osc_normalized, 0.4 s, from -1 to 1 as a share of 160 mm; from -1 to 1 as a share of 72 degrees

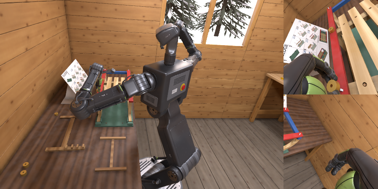R 360 -403 479, 0 0 -100, 98 -18 0, 34, tips 15 22 125, 24 71 126, 6 72 126, -10 40 66, -22 39 60. L 437 216 246, 1 0 -100, -91 42 -1, 18, tips 15 -29 124, 24 -60 126, 7 -63 125, -10 -43 56, -22 -41 51. Base. Camera -521 816 831, 59 -65 -48, -71 -70 7

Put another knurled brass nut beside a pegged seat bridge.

[0.000, 0.000, 0.000, 0.000, 0.000, 0.000, 0.28, 0.000, 0.000, 0.000, 0.000, 0.000, 0.000, 0.000, 0.000, 0.000, 0.000, 0.000, 0.000, 0.000, 0.000, 0.000, -0.010, -0.001, -0.038, 0.005, -0.005, 0.000, 0.93, 0.000, 0.000, 0.000, 0.000, 0.000, 0.000, 0.000, 0.000, 0.000, 0.000, 0.000, 0.000, 0.000, 0.000, 0.000, 0.000, 0.000, 0.000]
